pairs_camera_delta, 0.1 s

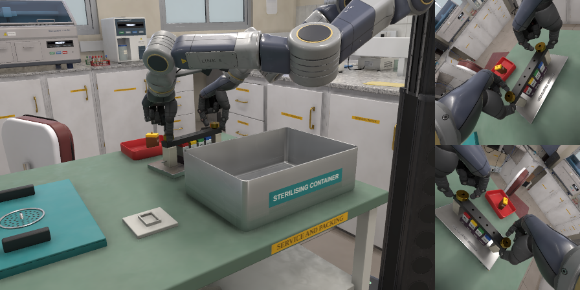R -9 -62 1040, 3 95 30, -87 -12 48, 20, tips 15 23 124, 15 72 125, 7 44 69, -10 41 60, -22 40 54. L -123 -25 935, 3 95 30, 27 28 -92, 20, tips 14 -23 124, 15 -72 126, 7 -44 70, -10 -41 61, -22 -40 55. Base. Camera 347, -3 -95 -30

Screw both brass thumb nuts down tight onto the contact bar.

R: position x=+0 y=+0 z=+0 rotation rx=-0.4 ry=-0.5 rz=-0.1 thumb thumb_x=+0 thumb_y=+0 thumb_z=+0 index index_x=+0 index_y=+0 index_z=+0 middle middle_x=+0 middle_y=+0 middle_z=+4 ring ring_x=+0 ring_y=-2 ring_z=+4 little little_x=+1 little_y=-2 little_z=+3 | L: position x=+0 y=+0 z=+0 grip=+1 thumb thumb_x=+0 thumb_y=+0 thumb_z=+0 index index_x=+0 index_y=+0 index_z=+0 middle middle_x=-1 middle_y=+0 middle_z=+4 ring ring_x=+0 ring_y=-1 ring_z=+3 little little_x=+0 little_y=+0 little_z=+2 | base forward=+0 left=+0 turn_left=+0.0
